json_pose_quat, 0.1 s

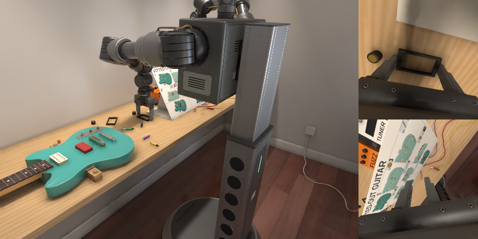R 400 -350 310, 0 0 -100, -74 -67 0, 28. L 485 9 13, 0 0 -100, -100 -2 0, 87. Base. Camera -387 849 560, 54 -72 -43, -79 -61 3
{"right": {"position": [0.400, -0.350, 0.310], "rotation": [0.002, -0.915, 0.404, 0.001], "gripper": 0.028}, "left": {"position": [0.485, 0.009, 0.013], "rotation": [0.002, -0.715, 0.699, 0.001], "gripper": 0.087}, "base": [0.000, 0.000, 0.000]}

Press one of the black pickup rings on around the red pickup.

{"left": {"position": [0.485, 0.009, 0.023], "gripper": 0.078}}
